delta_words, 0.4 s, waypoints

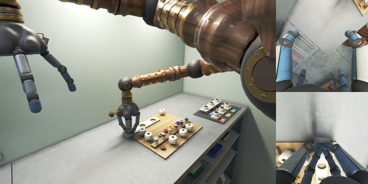R -75 469 749, 0 100 0, 5 0 100, 5, tips 0 -10 179, 10 2 180, -1 15 180, -10 2 180. L -303 110 376, 0 100 0, 76 0 65, 195, tips 0 110 179, 110 0 179, 0 -110 179, -110 0 179. Base. Camera 501, -2 30 95, 100 5 0

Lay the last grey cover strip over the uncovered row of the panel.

R left 45 near 41 tipaway 0 close 5t500505498i495500497m500493496r506500497 L right 0 tipaway 0 B500500500
